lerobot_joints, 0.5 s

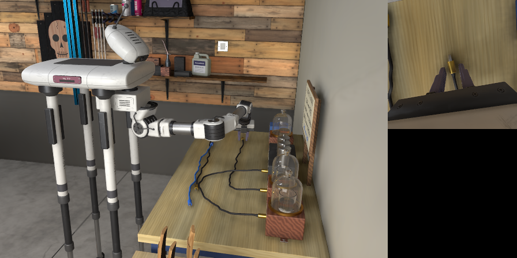R joints 17 94 -87 94 -78 72 -20, 696 357 17, -4 37 -93, 99 11 0, 31. Torso joints 544. Base. Camera 822 -1597 728, -20 93 -32, 98 21 1
{"j1.pos": 16.7, "j2.pos": 94.2, "j3.pos": -86.7, "j4.pos": 94.2, "j5.pos": -78.4, "j6.pos": 72.3, "j7.pos": -19.6, "grip.pos": 28, "t1.pos": 544.0, "forward.pos": 0.0, "left.pos": 0.0, "turn_left.pos": 0.0}

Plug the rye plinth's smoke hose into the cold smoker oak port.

{"j1.pos": 16.6, "j2.pos": 94.0, "j3.pos": -87.0, "j4.pos": 94.2, "j5.pos": -78.7, "j6.pos": 72.0, "j7.pos": -19.6, "grip.pos": 1, "t1.pos": 544.0, "forward.pos": 0.2, "left.pos": 0.0, "turn_left.pos": 0.0}
